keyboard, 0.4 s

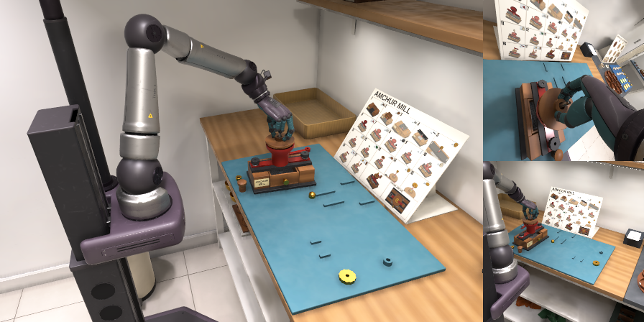R 99 559 1096, 0 100 1, 87 0 -50, 25, tips 15 25 125, 24 65 125, 7 66 126, -10 43 56, -22 42 51. Base. Camera 748, -3 51 86, 100 5 0

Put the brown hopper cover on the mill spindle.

> f6 w1 x15
